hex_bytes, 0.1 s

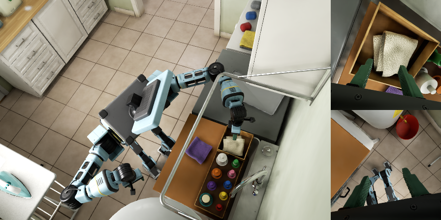R -392 1430 343, 1 100 0, -88 1 -47, 66. L 185 1470 615, -3 98 -17, -20 -18 -96, 53. Base. Camera 1596, -14 87 48, 99 16 0

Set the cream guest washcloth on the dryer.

8008008008008008006637FA7FD81A7F88077E2853800800800
